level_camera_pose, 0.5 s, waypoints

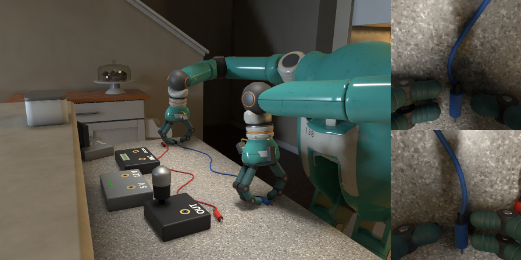R -69 338 1145, -5 99 14, -90 1 -44, 26, tips 0 -22 130, 12 21 131, -12 21 131. L 155 337 672, 7 99 -14, 90 -1 44, 26, tips 0 22 129, 12 -21 130, -12 -21 130. Base. Camera 1250, 0 24 97, 100 0 0
R483584536495599514410501456026t500500500i500500500m500500500 L539584418507599486590499544026t500500500i500500500m500500500 B500500500

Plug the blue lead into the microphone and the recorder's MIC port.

R483584536495599514410502456026i500500501m500500499 L539585418507599486590499544026i500499501
